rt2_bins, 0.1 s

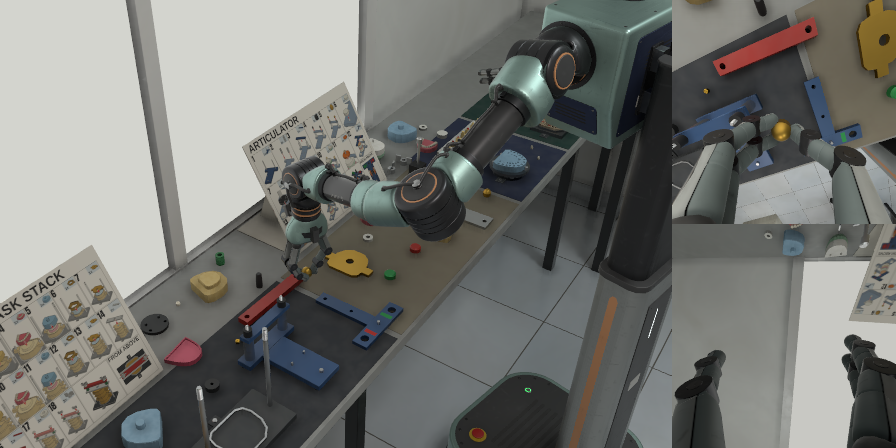R 474 -244 1134, 97 4 -25, -7 99 -12, 126, tips 0 -75 146, 12 74 147, -12 74 147. L 367 533 947, 0 0 -100, -24 -97 0, 10, tips 0 13 144, 12 -14 146, -12 -12 146. Base. Camera -611 1382 2019, 58 -56 -59, -69 -73 0

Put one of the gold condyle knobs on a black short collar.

0 128 128 128 128 128 128 0 128 128 128 128 128 128 128 128 128 128 147 132 127 128 140 255 128 128 128 128 128 128 128 128 128 128 128 128
